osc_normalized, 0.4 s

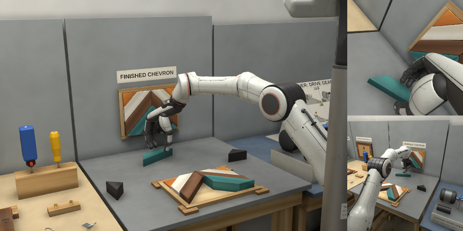R 736 436 59, 1 1 -100, 76 65 2, 51, tips 21 30 177, 34 102 178, 9 102 178, -14 57 94, -30 56 84. Base. Camera -673 541 533, 96 -11 -24, -12 -99 -3

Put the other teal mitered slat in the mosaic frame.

[0.002, 0.038, -0.003, 0.005, 0.004, 0.005, 0.24, 0.000, 0.000, 0.000, 0.000, 0.000, 0.000, 0.000, 0.000, 0.000, 0.000, 0.000, 0.000, 0.000, 0.000, 0.000, 0.000, 0.000, 0.000]
